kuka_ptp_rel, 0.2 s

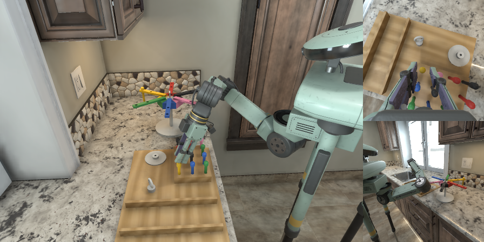R joints 19 107 -57 122 101 -93 56, 515 325 128, 26 33 -91, 80 -60 1, 30. Torso joints 602. Base. Camera 146 832 654, 49 -70 -52, -82 -57 -2

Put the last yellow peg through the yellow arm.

PTP_REL {A1 -0.06, A2 -1.36, A3 -2.00, A4 2.16, A5 -2.04, A6 1.23, A7 1.30}
